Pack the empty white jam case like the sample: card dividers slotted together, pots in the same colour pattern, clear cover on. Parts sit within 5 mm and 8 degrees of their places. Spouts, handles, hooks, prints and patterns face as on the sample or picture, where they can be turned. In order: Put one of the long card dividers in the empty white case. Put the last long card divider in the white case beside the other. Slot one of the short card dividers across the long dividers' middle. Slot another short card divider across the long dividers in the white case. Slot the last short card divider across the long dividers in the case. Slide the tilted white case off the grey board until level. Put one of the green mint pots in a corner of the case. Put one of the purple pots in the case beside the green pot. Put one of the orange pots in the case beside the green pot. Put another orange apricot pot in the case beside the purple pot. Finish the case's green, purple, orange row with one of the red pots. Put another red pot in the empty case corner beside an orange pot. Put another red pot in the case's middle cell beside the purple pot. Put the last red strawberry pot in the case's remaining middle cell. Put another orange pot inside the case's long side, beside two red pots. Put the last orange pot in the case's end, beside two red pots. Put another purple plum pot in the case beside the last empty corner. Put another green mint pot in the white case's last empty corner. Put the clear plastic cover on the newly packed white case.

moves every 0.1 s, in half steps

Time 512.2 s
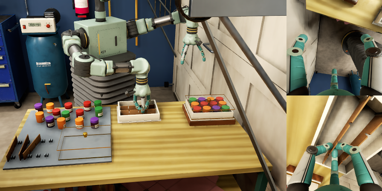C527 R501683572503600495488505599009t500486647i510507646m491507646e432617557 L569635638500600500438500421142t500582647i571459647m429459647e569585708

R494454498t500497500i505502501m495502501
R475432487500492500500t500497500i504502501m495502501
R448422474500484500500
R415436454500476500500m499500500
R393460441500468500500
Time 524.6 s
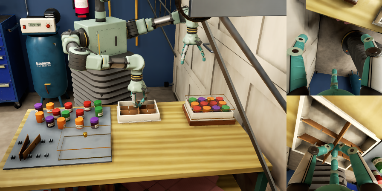C527 R494680577501600500401501488000t500490646i505504646m494504646e428608555 L569635638500600500438500421142t500582647i571459647m429459647e568586708

R497512501
R497512501
R497514501
R497512501
hold
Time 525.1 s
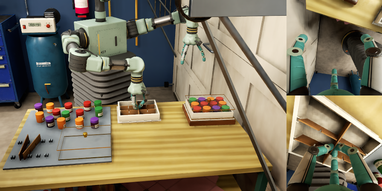C527 R494683577501600500401501488000t500490646i505504646m494504646e428610555 L569635638500600500438500421142t500582647i571459647m429459647e568586708

hold
hold
hold
R498498499t500508496i490494494m510494494
Rt500502499i498498499m502498499
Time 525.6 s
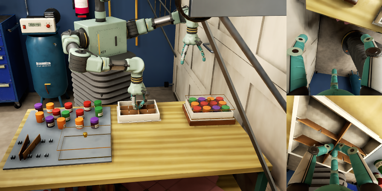C527 R494683577501600500401501488000t500490646i506504646m494504646e428610555 L569635638500600500438500421142t500582647i571459647m429459647e568586708

Rt500499500i501500500m499500500
R497498501t500498500i502501500m498501500
Rt500497499i503502499m497502499
R494496501t500495500i506503500m495503500
R494492501t500495500i507503500m494503500
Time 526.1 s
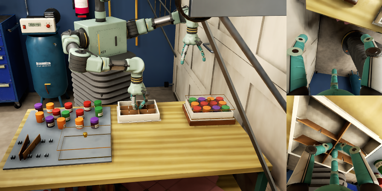C527 R494683577501600500401501488009t500485646i509506645m491506645e428610555 L569635638500600500438500421142t500582647i571459647m429459647e568586708

R494488501t500498501i507503501m493503502
R496472499i507502501m493502502
R492454497t500498500i507503501m492503502
R472436481500502500500i504502501m496502501
R446430463500504500500i500501500m499501500
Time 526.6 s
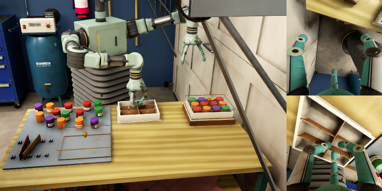C527 R492675575501600500401501489023t500482647i518510647m482510647e426606554 L570635638500600500438500421142t500582647i571459647m429459647e568586708

R419444442500506500500i499499500m502500500
R398464430500506500500
R386484422500506500500
R383494417500506500500
R383498417500506500500
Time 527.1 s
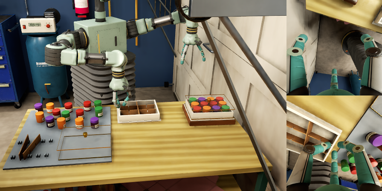C527 R470670559502600500400502493021t500481646i516509647m484510647e403601550 L569635638500600500438500421142t500582647i571459647m429459647e568586708

R383498417499508502500
R384498418499508502500
R384498418501508503500
R384498418500506500500
R384498418500506500500
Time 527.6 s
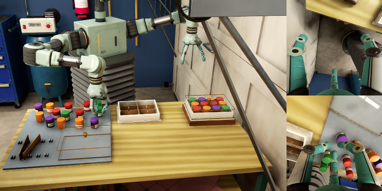C527 R446670542501600500400501498021t500481646i516509647m484510647e378601552 L569635638500600500438500421142t500582647i571459647m429459647e568586708

R383498417500508500500
R384498418499508502500
R384498418499508502500
R384498418499506502500
R384496418499506502500
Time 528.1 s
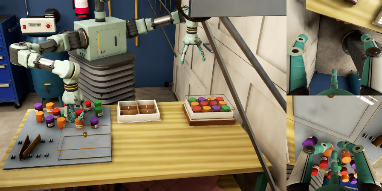C527 R422670524501600500400501504021t500481646i516509647m484510647e361603557 L569635637500600500438500421142t500582647i571459647m429459647e568586707

R384496418500506500500
R386496419500508500500
R386498419500508500500
R386498419499508502500
R386500419499508502500
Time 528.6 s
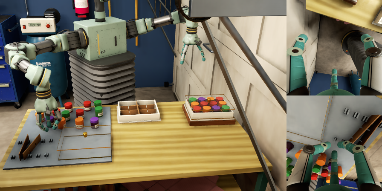C527 R400670508501600500400501508021t500481646i516509647m484510647e353604561 L569635637500600500438500421142t500582647i571459647m429459647e568586707

R394510425499506502500
R406520433499506502500
R432530453499506502500
R458534473
R481524489
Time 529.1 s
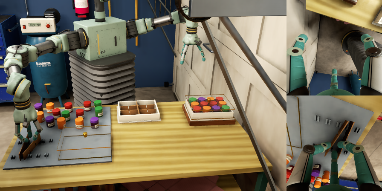C527 R382676494501600501401501513021t500481646i516509647m484510647e355607560 L569635637500600500438500421142t500582647i571459647m429459647e568586707

hold
hold
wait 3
R502496504
R504496505
hold
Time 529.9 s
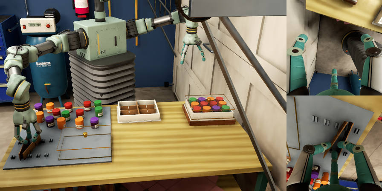C527 R381677494500600500401500513021t500481646i516509647m484510647e356607559 L569635637500600500438500421142t500582647i571459647m429459647e568586707

hold
hold
R501504506
R501510506
R501518506
R501518503
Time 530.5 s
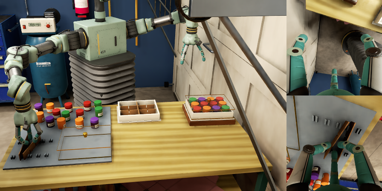C527 R382678495500600500401500513021t500481646i516509647m484510647e355608559 L569635637500600500438500421142t500582647i571459647m429459647e568586707

R501518503
R501514503t500504500i496498500m504497499
R501508503t500505500m505497499
R501504503t500505500i495498500m505497500
Rt500505500i495498500m504497500
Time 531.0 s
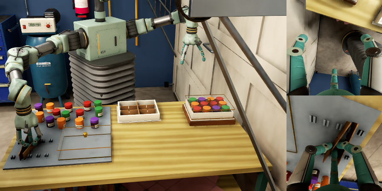C527 R382682494500600500401500513012t500486646i513507647m488507646e356609559 L569635637500600500438500421142t500582647i571459647m429459647e568586707

Rt500505500i495498500m504497500
Rt500505500i495497500m505497500
Rt500500499i495497500
Rt500499499i495496499m500500499
R501498503t500504498i496497497m504497497
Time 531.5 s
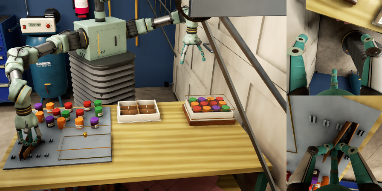C527 R382682494500600500401500513004t500488647i507505648m492505647e356610559 L569635637500600500438500421142t500582647i571459647m429459647e568586707

Rt500510496i492495494m509494494
Rt500515494i488492491m515491491
R501484503t500515493i486491490m516490490
R501464503i486490490
R502434504t500513493m514489490
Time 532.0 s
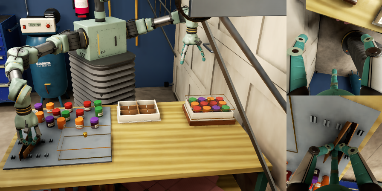C527 R382681494500600500401500513000t500491646i506505646m494505646e356609559 L569635637500600500438500421142t500582647i571459647m429459647e568586707

R505404506
R524392519e498450506
R550396540e497454505
R580422560499498502500e498466503
R601452572499496502500e506478499
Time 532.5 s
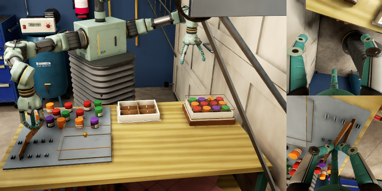C527 R389662499501600500401501513000t500491646i506505646m494505646e354601561 L569634637500600500438500421142t500582647i571459647m429459647e568585707

R612478580500494500500
R619492582502494501500i487490490m514488489
R619496585503492499500
R619496585
R617496583501492498500
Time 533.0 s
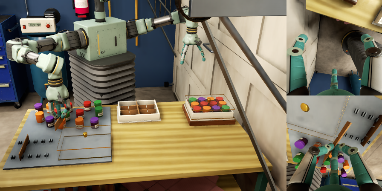C527 R413659516500600500400500508000t500491646i506504646m494504646e358599559 L569635637500600500438500421142t500582647i571459647m429459647e568586707

R617496583
R617496583500492500500
R619498585500494500500i488490491m514487489
R617498583500492500500
R617498583501494498500
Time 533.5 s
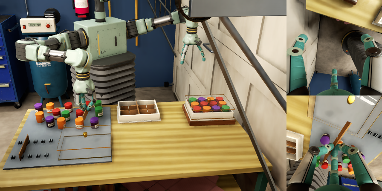C527 R439659533499600500400499503000t500491646i506504646m494504646e372597554 L569635637500600500438500421142t500582647i571459647m429459647e568586707

R617498583501494498500i485491490m515490490
R617498583501494498500
R619498582501492498500
R617498583500492500500
R617496583498492499500
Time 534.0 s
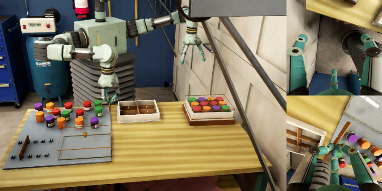C527 R464659550499600500400499498000t500491646i506505646m494505646e394596551 L569635637500600500438500421142t500582647i571459647m429459647e568586707

R617496583498494499500
R617498581501494498500
R617498581501494498500
R616500582501494498500
R616506582500494500500
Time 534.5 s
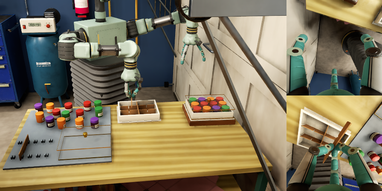C527 R487659565500600500400500494000t500491646i506505646m494505646e420596554 L569635638500600500438500421142t500582647i571459647m429459647e568586708

R604524574500494500500
R586552562500492500500
R558566543
R532566524499494497500
R510546510
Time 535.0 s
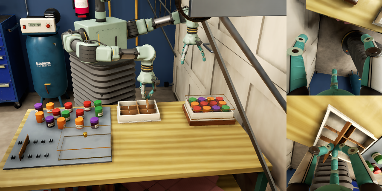C527 R507669578499600500401499489000t500491646i506505646m494505646e439602560 L570635638500600500438500421142t500582647i571459647m429459647e568586708

R501524503
hold
hold
hold
hold
hold
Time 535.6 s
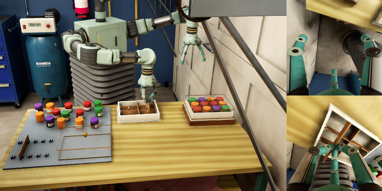C527 R507673579500600500401500488000t500491646i506505646m494505646e439605560 L569635638500600500438500421142t500582647i571459647m429459647e568586708

hold
hold
R494498498
hold
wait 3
R497500501501500498500
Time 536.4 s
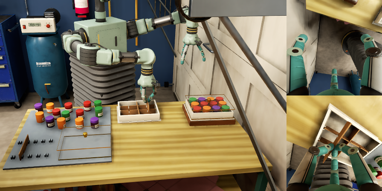C527 R507673578500600500401500488000t500491646i506505646m494505646e439605560 L569635638500600500438500421142t500582647i571459647m429459647e568586708

R496502499502500497500
R494506501503500495500i486490490m515489489
R493506500503500495500
R494508501
R496510499
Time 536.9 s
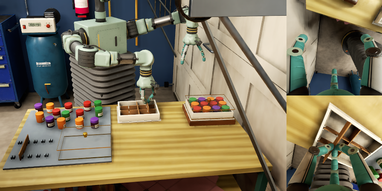C527 R506674578503600502401503488000t500491646i506505646m494505646e437606559 L569635638500600500438500421142t500582647i571459647m429459647e568586708

R497510501501500498500
R497510501
R497510501
R497510501
R497512501
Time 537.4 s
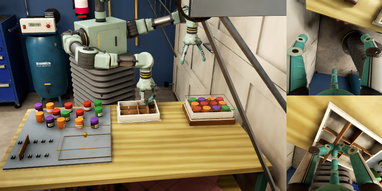C527 R506677578503600502401503488000t500491646i506505646m494505646e437608559 L569635638500600500438500421142t500582647i571459647m429459647e568586708

R497512501
R497512501
R497510501
R497510501
R497510501
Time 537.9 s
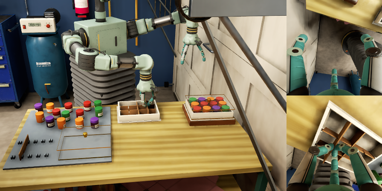C527 R506680578503600502401503488000t500491646i506505646m494505646e437610559 L569635638500600500438500421142t500582647i571459647m429459647e568586708

R497512501
R497512501
R497512501
R497510501
R497506501
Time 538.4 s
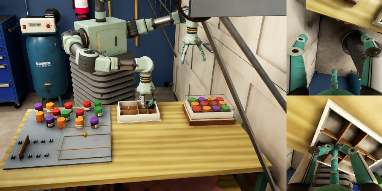C527 R506682578503600502401503488000t500491646i506505646m494505646e437612559 L569635638500600500438500421142t500582647i571459647m429459647e568586708

hold
R497500501
hold
hold
hold
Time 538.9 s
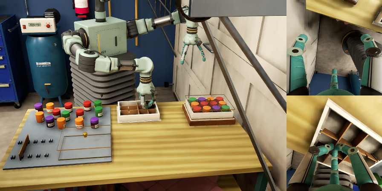C527 R506683578503600502401503488000t500491646i506505646m494505646e437612559 L569635638500600500438500421142t500582647i571459647m429459647e568586708

R497498501t500508496i491494494m509494494
Rt500501499i498499499m502499499
Rt500499500i501501500m499501500
R497498501t500498500i502501500m498501500
R496498499t500497500i503501500m497501500
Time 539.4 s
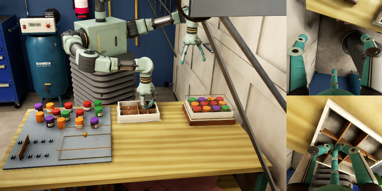C527 R506683578503600502401503488005t500488647i508506646m492506646e437612559 L569635638500600500438500421142t500582647i571459647m429459647e568586708

R494496501t500494500i506502500m494502500
R494492501i506502500m494502500
R494486501t500497500m493503501
R496472499i505502501m493502501
R492456497t500498500i505502501m493503501
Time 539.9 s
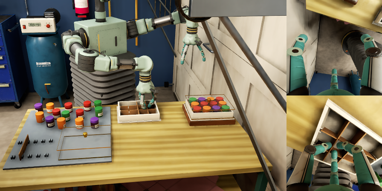C527 R506680578503600502401503488018t500483647i514508646m485509646e437611559 L569635638500600500438500421142t500582647i571459647m429459647e568586708

R473438483i503501501m496501501
R447432468i501501500m499501500
R418444450m501500500
R398466437
R386484429501500503500
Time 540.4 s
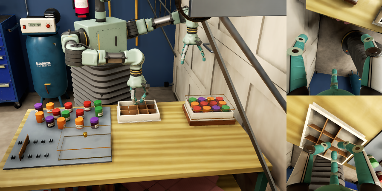C527 R492670569503600502401504488021t500481647i516509647m483510647e424604554 L569635638500600500438500421142t500582647i571459647m429459647e568586708

R381494425
R381496425
R381498425
R383498427
R382498428499500502500
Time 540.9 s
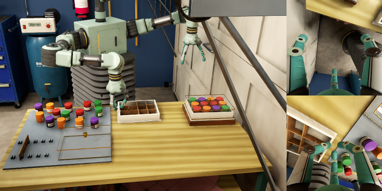C527 R468670554502600502401503488021t500481647i516510647m484510647e399602550 L569635638500600500438500421142t500582647i571459647m429459647e568586708

R382498428
R383498427
R383498427
R383498427
R383496427
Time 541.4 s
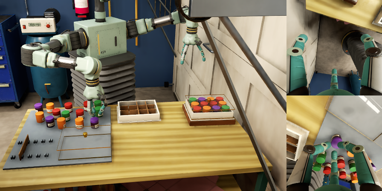C527 R443670538502600502401502488021t500481647i516510647m484510647e376602552 L569635637500600500438500421142t500582647i571459647m429459647e568586708

R383496427499500502500
R382498428
R383498427
R383498427497500501500
R385496428
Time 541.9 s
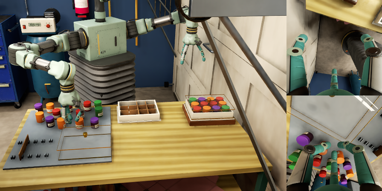C527 R418670522502600501401502488021t500481647i516510647m484510647e359603558 L569635637500600500438500421142t500582647i571459647m429459647e568586707

R383496429
R383496429499500502500
R385498428
R385498428
R383498427498500503500
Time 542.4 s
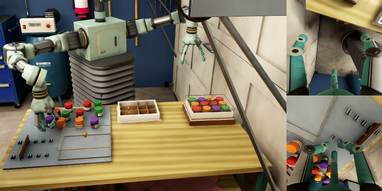C527 R396670508502600501401502488021t500481647i516510647m484510647e351605562 L569635637500600500438500421142t500582647i571459647m429459647e568586707

R383500429
R392510435
R408522444
R435530460
R463532477
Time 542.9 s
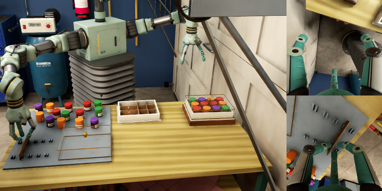C527 R374674494501600501401501488021t500481647i516510647m484510647e353607561 L569635637500600500438500421142t500582647i571459647m429459647e568586707

R482522490
R494510498
hold
hold
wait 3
R504496505
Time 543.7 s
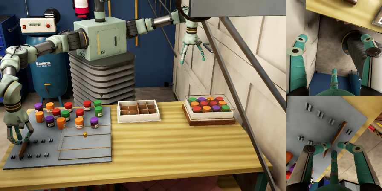C527 R373677493500600500401500488021t500481647i516510647m484510647e354608560 L569635637500600500438500421142t500582647i571459647m429459647e568586707

hold
R504496505
hold
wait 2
R501502506
R501510506499500502500
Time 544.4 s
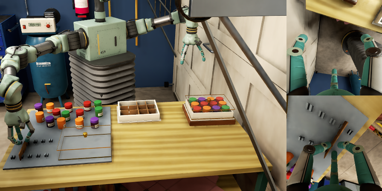C527 R373677493500600500401500488021t500481647i516510647m484510647e354608560 L569635637500600500438500421142t500582647i571459647m429459647e568586707

R501516506
R502518504
R501518503e512502496
R501514503t500505500i497498500m504498500
R501508503t500506500i496497500
